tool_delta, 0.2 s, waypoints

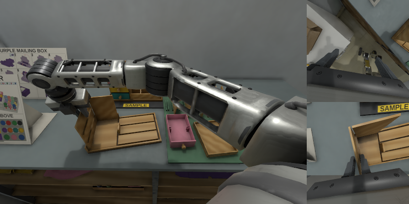R -275 356 335, -4 97 25, 99 0 17, 16. L -473 188 62, 0 100 0, 87 0 50, 110. Base. Head -30 41. Camera 1346, 0 66 75, 100 0 0

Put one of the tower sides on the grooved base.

R500500500500500500500 L500500500 B500500500
